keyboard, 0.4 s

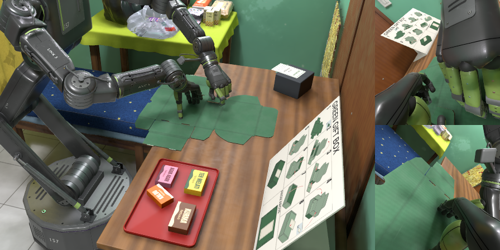R 8 800 1266, 14 99 -4, 36 -1 93, 92, tips 14 -7 124, 21 102 125, 4 99 125, -13 100 122, -28 99 105. L 125 796 1296, 16 98 -12, -37 17 92, 32, tips 15 -14 109, 16 -80 110, 6 -43 75, -10 -40 66, -21 -39 59. Base. Camera 1615, 1 57 82, 100 -2 0

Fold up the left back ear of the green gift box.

R> x3 L> d2 r40 w16 k1 thumb -1 1 0
